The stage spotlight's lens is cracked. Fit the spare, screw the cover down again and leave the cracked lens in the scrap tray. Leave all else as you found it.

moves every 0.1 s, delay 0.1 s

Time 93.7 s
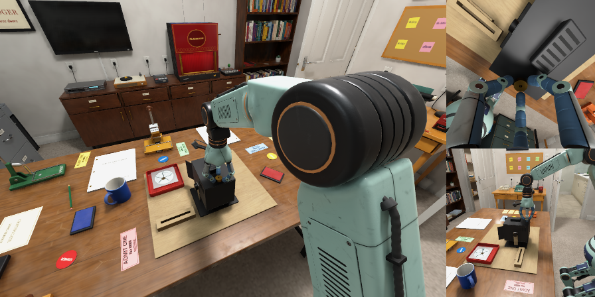C538 R502616361500600500577500564030t500477647i520511646m481511647e535522287

R500500500500446501500
R500500500500446500500
R500500500500446500500
R500500500500447500500
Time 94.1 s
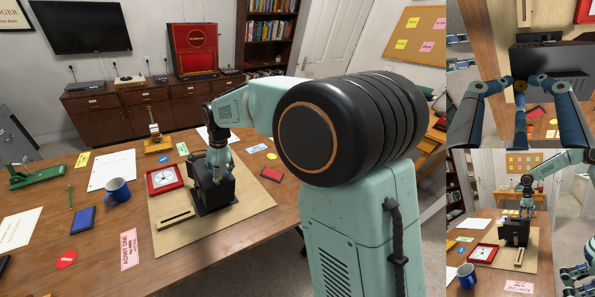C538 R502616361500600500505500600030t500477647i520511646m480511647e535522287

R500500500500446500500
R500500500500446500500
R500500500500446500500
R500500500500446500500
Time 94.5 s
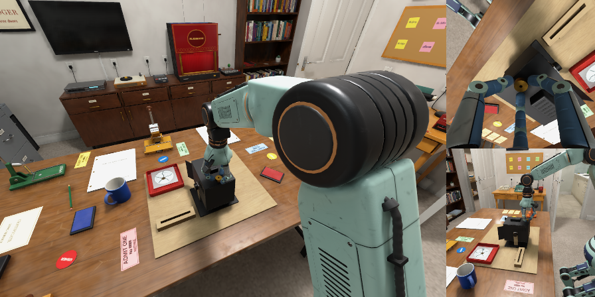C538 R502616361500600500430500572030t500477647i520511646m480511647e535522287

R500500500500446500500
R500500500500446500500
R500500500500446500500
R500500500500446500500
